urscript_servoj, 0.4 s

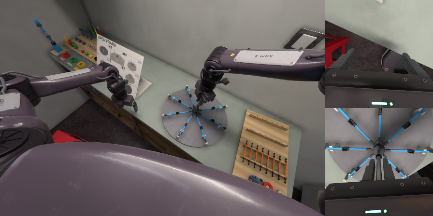R joints 101 13 -126 80 -59 16 36, 534 -81 920, -1 0 -100, -85 -52 1, 18. L joints 58 62 -81 93 -70 -16 117, 436 333 828, 0 0 -100, 0 -100 0, 110. Torso joints 791. Base. Camera 122 20 1486, 49 13 -86, 26 -96 0
servoj([1.7706, 0.2295, -2.1948, 1.3986, -1.0314, 0.2862, 0.6337]) # right
rq_move(213) # right
servoj([1.0078, 1.0801, -1.4218, 1.6280, -1.2236, -0.2747, 2.0501]) # left
rq_move(0) # left
set_torso([0.791])
set_base([0.000, 0.000, 0.0000])

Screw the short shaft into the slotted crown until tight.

servoj([1.7900, 0.2193, -2.2223, 1.4034, -1.0107, 0.3076, -0.2607]) # right
servoj([1.0105, 1.0824, -1.4202, 1.6319, -1.2279, -0.2736, 2.0526]) # left
set_torso([0.789])
